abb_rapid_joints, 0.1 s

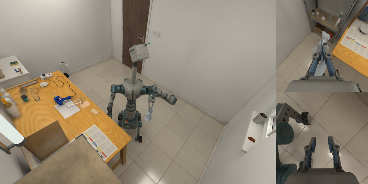R joints -41 5 12 87 -132 17 -46, 63 -334 352, 42 0 -91, 1 -100 1, 38. L joints 116 42 -55 114 -106 101 55, 515 165 1208, 78 -15 -61, -19 -98 0, 3. Torso joints 229. Base. Camera 1319 -57 2193, -73 8 -68, 2 100 9
T_ROB_R: MoveAbsJ [-41.5,4.7,11.9,86.7,-131.7,17.0,-46.0], vmax, fine, tool0;
T_ROB_R: g_MoveTo 37.8;
T_ROB_L: MoveAbsJ [116.4,41.9,-55.3,113.8,-105.6,101.0,55.0], vmax, fine, tool0;
T_ROB_L: g_MoveTo 2.6;
Set_torso [229.2];
Set_base [0.0,0.0,0.0];

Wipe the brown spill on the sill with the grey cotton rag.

T_ROB_R: MoveAbsJ [-41.4,5.0,11.6,86.5,-131.2,16.9,-46.1], vmax, fine, tool0;
T_ROB_L: MoveAbsJ [116.6,41.6,-55.5,113.7,-105.7,101.2,55.2], vmax, fine, tool0;
T_ROB_L: g_MoveTo 5.7;
Set_base [2.4,20.3,1.4];
